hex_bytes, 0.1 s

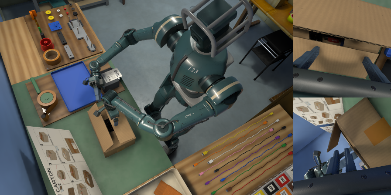R -156 1131 605, 19 14 -97, 35 92 21, 14. L -73 1147 515, 1 100 1, -44 0 90, 110. Base. Camera 1268, 9 87 49, 99 -11 0

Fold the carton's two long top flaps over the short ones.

7CA80F6B67427D77788F17C780573A800800800002800800800
